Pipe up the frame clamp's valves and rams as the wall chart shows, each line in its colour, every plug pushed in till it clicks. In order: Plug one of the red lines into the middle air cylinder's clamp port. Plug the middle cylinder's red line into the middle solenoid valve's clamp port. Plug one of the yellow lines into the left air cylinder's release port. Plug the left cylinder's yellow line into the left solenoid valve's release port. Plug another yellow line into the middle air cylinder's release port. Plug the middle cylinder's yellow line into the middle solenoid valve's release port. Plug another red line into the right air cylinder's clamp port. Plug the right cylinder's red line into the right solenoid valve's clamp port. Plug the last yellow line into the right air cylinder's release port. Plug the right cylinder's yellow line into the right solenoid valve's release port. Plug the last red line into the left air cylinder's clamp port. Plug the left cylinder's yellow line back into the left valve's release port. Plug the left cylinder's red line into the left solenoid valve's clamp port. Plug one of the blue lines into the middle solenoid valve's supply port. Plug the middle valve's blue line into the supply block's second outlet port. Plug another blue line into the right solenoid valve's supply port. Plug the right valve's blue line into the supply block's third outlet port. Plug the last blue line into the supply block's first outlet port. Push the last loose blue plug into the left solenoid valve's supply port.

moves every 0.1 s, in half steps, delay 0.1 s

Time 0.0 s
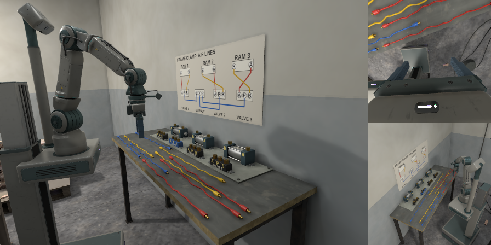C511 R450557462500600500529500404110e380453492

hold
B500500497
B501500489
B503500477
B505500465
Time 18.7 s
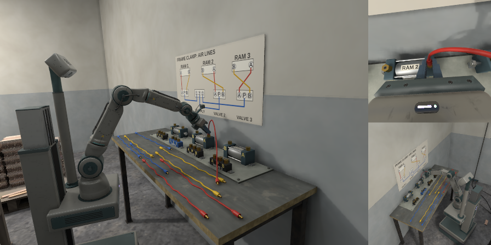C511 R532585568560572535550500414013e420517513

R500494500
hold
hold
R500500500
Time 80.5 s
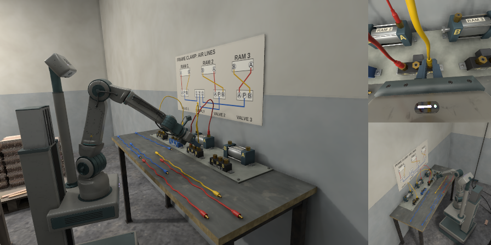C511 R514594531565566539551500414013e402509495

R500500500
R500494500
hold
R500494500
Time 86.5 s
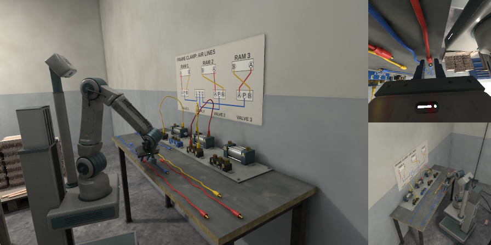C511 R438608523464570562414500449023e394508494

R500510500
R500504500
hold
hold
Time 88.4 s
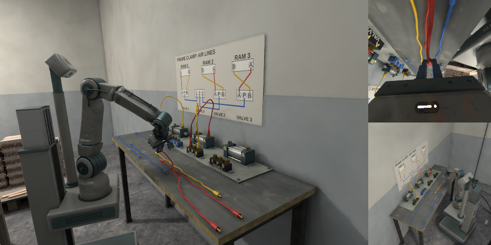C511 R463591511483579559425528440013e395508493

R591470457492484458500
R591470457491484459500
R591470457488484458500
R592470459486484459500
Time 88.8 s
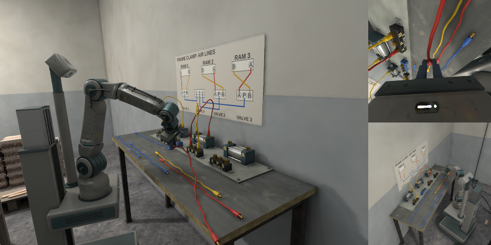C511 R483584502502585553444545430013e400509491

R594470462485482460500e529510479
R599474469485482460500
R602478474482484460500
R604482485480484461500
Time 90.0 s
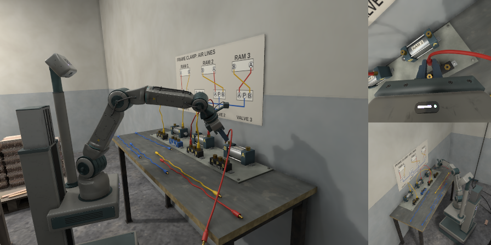C511 R549575494555580524513521403013e428522486

R597502519477490479500
R582502517484494486500
R562500516493498493500
R532500510498500497500
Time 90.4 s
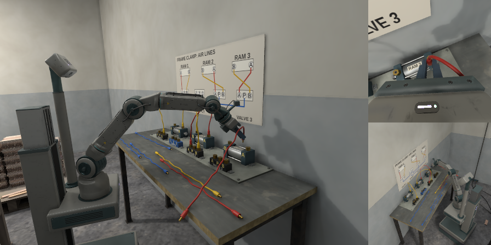C511 R569575498566574516522501402013e442532490

hold
R499498503
hold
hold
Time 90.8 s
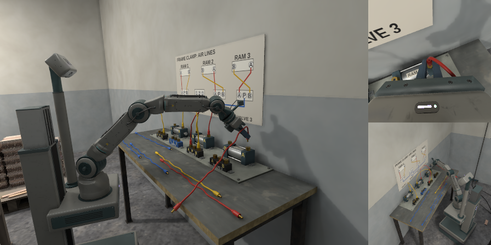C511 R573575499567573515522500402013e446536491

hold
hold
hold
R500500500
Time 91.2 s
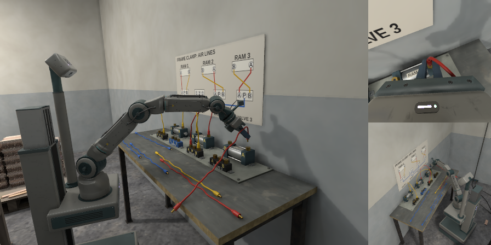C511 R573575499567573515522500402013e446536491

R500502500
R500512500
R501526502
R501530502
R501526502
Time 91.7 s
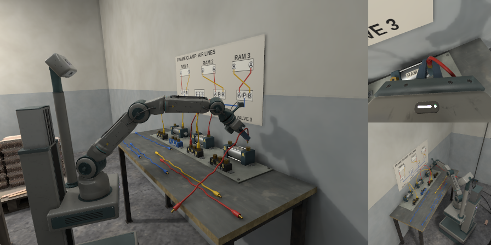C511 R573578499567573515522500402013e446536491

R503516501
R503514501
R502512499
R500508500
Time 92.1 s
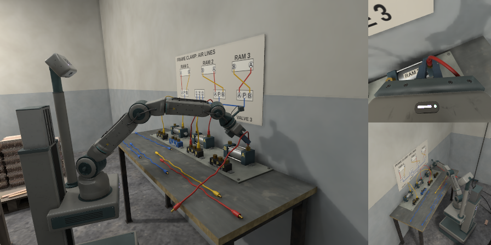C511 R574582499567573515522500402013e446536491

R500508500
hold
hold
hold
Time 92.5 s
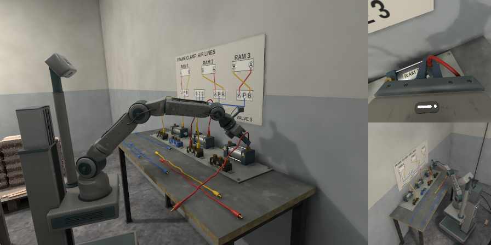C511 R574583499567572515522500402013e446536491

hold
R500512500
R500520500
R500526500
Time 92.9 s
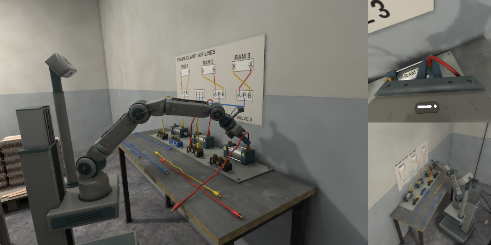C511 R574583499567572515522500402013e446536491

R500526500
R500528500
hold
R500516500
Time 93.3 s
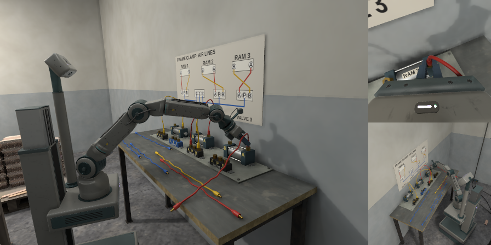C511 R574585499568571515522500402013e446536490

R500506500
R500500500
R500496500
R500494500
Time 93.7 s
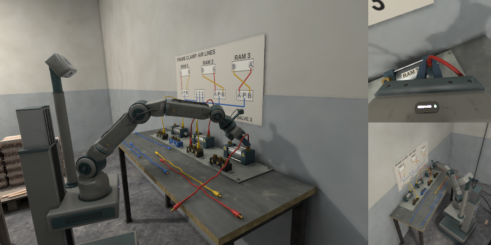C511 R574585499567573515522500402013e446536491

hold
hold
R500498500500500500500
hold
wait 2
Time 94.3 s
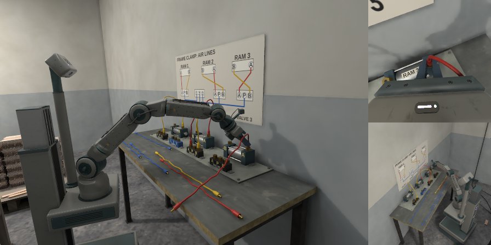C511 R574585499566574515522500402013e447537491

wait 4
R500500500500500500510
hold
hold
hold
R492498498
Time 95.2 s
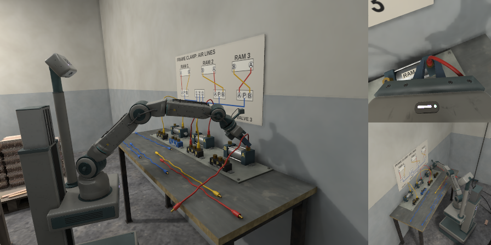C511 R574585499566574515522500402023e447537491

R467488492499500498500
R438478484500500500500
R409478479499500510500
R390488475497500521500
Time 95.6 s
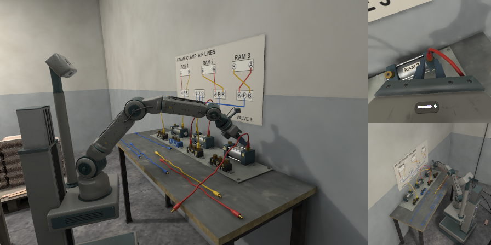C511 R567583498567573515522500402023e440530490

R383494474494500532500
R383498474493500542500
R385502471491500546500
R386502465491500546500
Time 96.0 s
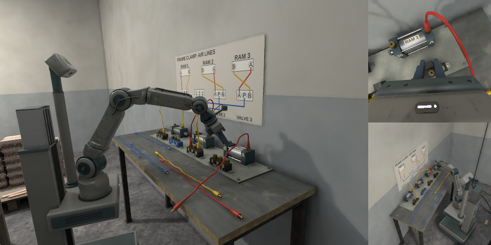C511 R543581492550586512522501402023e426520490

R389504454491502546500
R397510442491502546500
R409516427491500546500
R424522413491500546500
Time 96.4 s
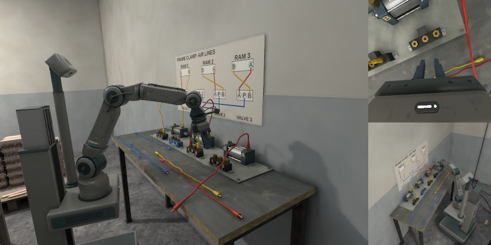C511 R519582483520598505521501402023e420517490

R440526403491500546500
R452528398489502547500
R465530395489502547500
R471532393490500544500
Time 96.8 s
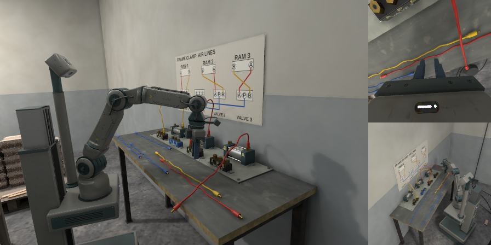C511 R506587463488599499521501402023e428522485

R474530394490500544500
R473528397490500544500
R475530400491500539500
R478528408491500531500
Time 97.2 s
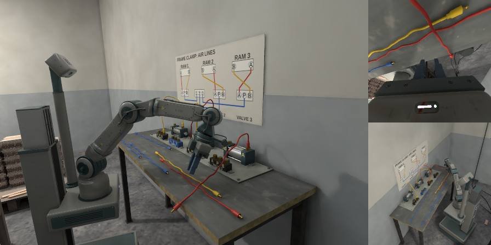C511 R500593440457590492520501402023e443536476

R484524425494502520500
R489520445497500511500
R494510471
R497502492
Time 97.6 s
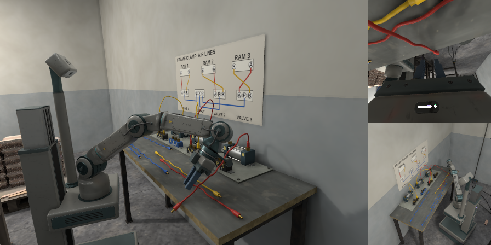C511 R496599424443581489519501402023e450549468

hold
hold
R496506498501492497500
R490510495501482494500
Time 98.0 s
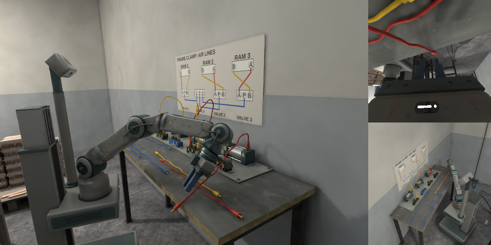C511 R496599423442581489520500402023e450549467

R486512492503474493500
R485512491505470492500
R485514488505464492500
R484514489505462492500
